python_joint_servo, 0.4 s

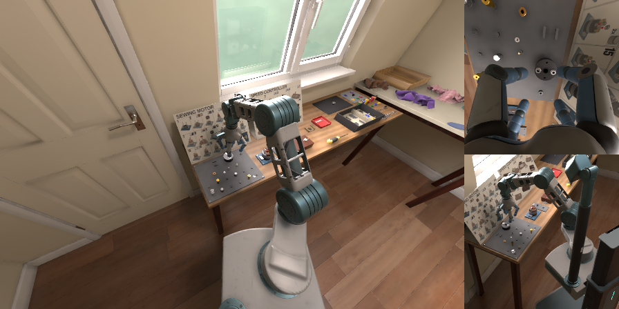R joints 19 -47 37 86 0 58 40, 610 158 844, 0 0 -100, 98 -21 0, 79, tips 0 -47 158, 51 0 158, 0 51 158, -51 0 158. Torso joints 528. Base. Head -1 50. Camera 17 162 1495, 64 -1 -77, -1 -100 0
arm.servo_j([0.324, -0.815, 0.638, 1.497, -0.006, 1.010, 0.703])
arm.gripper.move(0.079)
arm.move_thumb(0.000, -0.047, 0.158)
arm.move_index(0.051, 0.000, 0.158)
arm.move_middle(0.000, 0.051, 0.158)
arm.move_ring(-0.051, 0.000, 0.158)
torso.move(0.528)
base.move(0.000, 0.000, 0.000)
head.move(-0.011, 0.874)

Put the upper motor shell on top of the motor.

arm.servo_j([0.318, -0.842, 0.691, 1.456, -0.007, 0.998, 0.844])
arm.gripper.move(0.066)
arm.move_thumb(0.000, -0.043, 0.157)
arm.move_index(0.045, 0.000, 0.157)
arm.move_middle(0.000, 0.043, 0.157)
arm.move_ring(-0.044, 0.000, 0.157)
